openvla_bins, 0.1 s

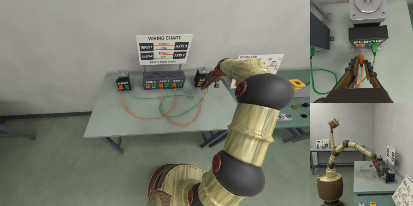R 422 -139 887, -1 32 95, 100 -3 2, 19. Camera 702, 0 -60 -80

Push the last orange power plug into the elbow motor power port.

128 128 128 128 128 128 0
